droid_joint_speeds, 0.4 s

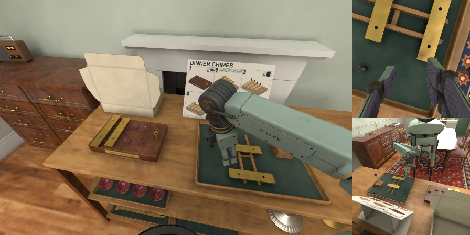R joints 97 106 -74 133 -82 101 126, 521 -224 106, 1 -31 -95, -100 -1 0, 46. Torso joints 595. Base. Camera 240 -11 533, 75 -10 -65, -13 -99 0

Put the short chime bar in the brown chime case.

[0.31, 0.08, -0.15, -0.16, 0.02, -0.07, 0.14, 0.62, -0.002, 0.000, 0.000, 0.000]
